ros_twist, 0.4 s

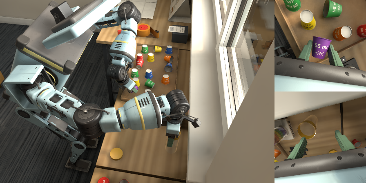R 658 -302 173, 0 1 -100, 0 -100 -1, 78. L 430 36 62, 28 38 -88, 80 -59 0, 42. Base. Camera 614 -846 1002, -12 67 -73, 98 17 0

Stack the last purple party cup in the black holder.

right_twist: {linear: {x: 0.000, y: 0.000, z: 0.000}, angular: {x: 0.00, y: 0.00, z: 0.00}}
right_gripper: {position: 0.078}
left_twist: {linear: {x: 0.023, y: -0.066, z: 0.028}, angular: {x: -0.99, y: 0.80, z: 0.00}}
left_gripper: {position: 0.042}
cmd_vel: {linear: {x: 0.000, y: 0.000}, angular: {z: 0.000}}
